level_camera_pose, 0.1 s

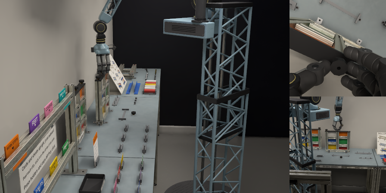R -279 513 2350, 2 100 -1, 36 -1 -93, 25, tips 0 -24 175, 30 19 176, 0 25 178, -30 18 177. Base. Camera 1621, 0 28 96, 100 -1 0
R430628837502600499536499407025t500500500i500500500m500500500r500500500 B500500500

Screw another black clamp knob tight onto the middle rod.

R430629837500600501494501400010t500506498m500490497
